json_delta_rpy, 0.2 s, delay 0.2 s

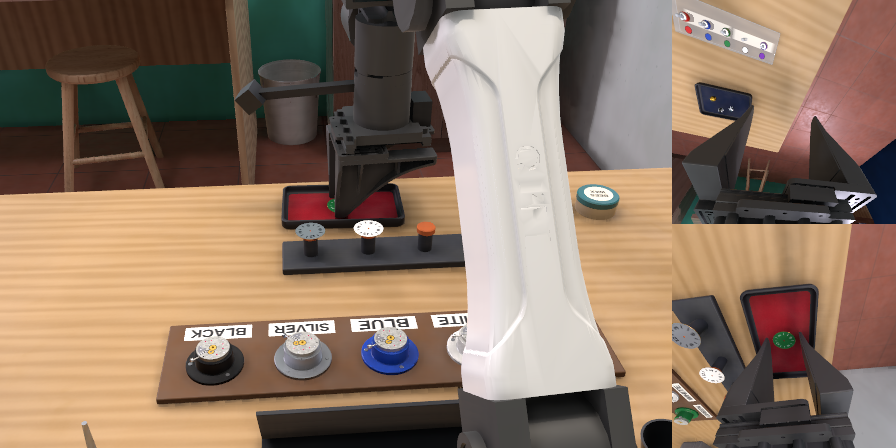R 499 -259 816, 0 1 -100, 100 0 0, 38. L 395 296 913, 3 0 -100, -4 100 0, 75. Camera -127 -162 1194, 83 -12 -54, -15 -99 -1

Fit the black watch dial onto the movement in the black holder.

{"right": {"position": {"x": -4.9, "y": -6.1, "z": 12.0}, "rotation": {"roll": 0.0, "pitch": 0.4, "yaw": -0.9}}}
